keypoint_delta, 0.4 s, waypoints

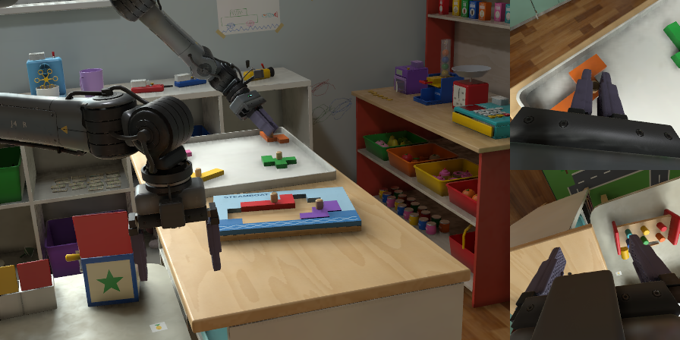R -132 427 895, 3 100 4, -99 3 -14, 94. L 18 480 1851, 62 67 -40, -54 0 -84, 13. Base. Camera 522, -2 31 95, 100 5 0

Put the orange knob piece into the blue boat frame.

R500500500 L500455501507501511493501489
